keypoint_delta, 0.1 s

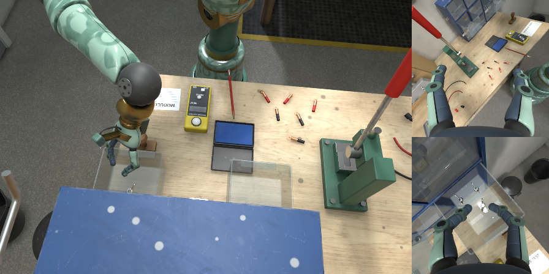R -145 547 215, -31 83 -47, -75 9 65, 21, tips 0 -16 96, 0 16 97. L 365 401 595, -49 56 -67, -57 38 73, 83, tips 0 50 96, 0 -49 97. Camera 775, 2 89 45, 100 -3 0

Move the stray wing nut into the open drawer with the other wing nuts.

R491470525521483472510491471t500500500i500500500 L500500500500500500500500501
